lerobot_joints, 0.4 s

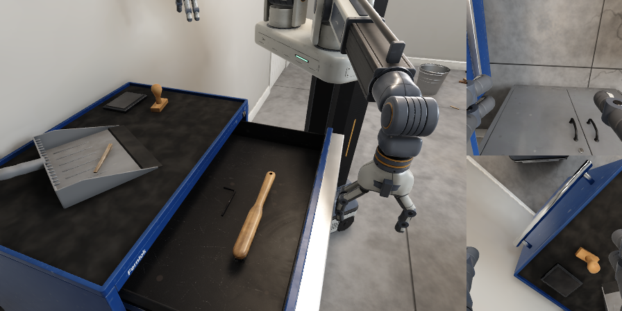R joints -21 115 156 0 -115 -69, 537 19 351, 0 0 -100, 0 100 0, 126, tips 0 -75 146, 12 74 147, -12 74 147. L joints 59 85 235 0 -85 -104, 385 731 51, 0 0 -100, -70 71 0, 99, tips 0 59 146, 12 -58 147, -12 -58 147. Torso joints 693. Camera 814 1002 534, -32 -74 -59, -91 41 -2
{"right_j1.pos": -21.0, "right_j2.pos": 115.2, "right_j3.pos": 155.9, "right_j4.pos": 0.0, "right_j5.pos": -115.1, "right_j6.pos": -68.9, "right_grip.pos": 100, "right_thumb_x.pos": 0.0, "right_thumb_y.pos": -74.9, "right_thumb_z.pos": 145.6, "right_index_x.pos": 11.5, "right_index_y.pos": 73.6, "right_index_z.pos": 146.7, "right_middle_x.pos": -11.5, "right_middle_y.pos": 73.6, "right_middle_z.pos": 146.7, "left_j1.pos": 59.1, "left_j2.pos": 85.3, "left_j3.pos": 234.8, "left_j4.pos": -0.2, "left_j5.pos": -85.3, "left_j6.pos": -104.3, "left_grip.pos": 79, "left_thumb_x.pos": 0.0, "left_thumb_y.pos": 58.6, "left_thumb_z.pos": 145.6, "left_index_x.pos": 11.5, "left_index_y.pos": -57.9, "left_index_z.pos": 146.6, "left_middle_x.pos": -11.5, "left_middle_y.pos": -57.9, "left_middle_z.pos": 146.9, "t1.pos": 693.4}

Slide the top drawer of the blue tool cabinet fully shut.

{"right_j1.pos": -21.0, "right_j2.pos": 115.2, "right_j3.pos": 156.0, "right_j4.pos": 0.1, "right_j5.pos": -115.1, "right_j6.pos": -68.9, "right_grip.pos": 100, "right_thumb_x.pos": 0.0, "right_thumb_y.pos": -74.9, "right_thumb_z.pos": 145.6, "right_index_x.pos": 11.5, "right_index_y.pos": 73.6, "right_index_z.pos": 146.8, "right_middle_x.pos": -11.5, "right_middle_y.pos": 73.6, "right_middle_z.pos": 146.8, "left_j1.pos": 54.5, "left_j2.pos": 85.2, "left_j3.pos": 224.2, "left_j4.pos": -0.2, "left_j5.pos": -85.3, "left_j6.pos": -99.7, "left_grip.pos": 79, "left_thumb_x.pos": 0.0, "left_thumb_y.pos": 58.9, "left_thumb_z.pos": 145.6, "left_index_x.pos": 11.5, "left_index_y.pos": -58.3, "left_index_z.pos": 146.6, "left_middle_x.pos": -11.5, "left_middle_y.pos": -58.2, "left_middle_z.pos": 146.9, "t1.pos": 693.4}
